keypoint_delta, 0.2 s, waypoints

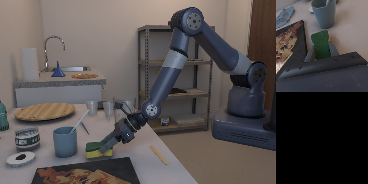R -131 355 738, -79 60 -13, -16 0 99, 44. Camera 390, 0 20 98, 100 1 0

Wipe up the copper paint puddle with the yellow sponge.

R502514496500500504501500495
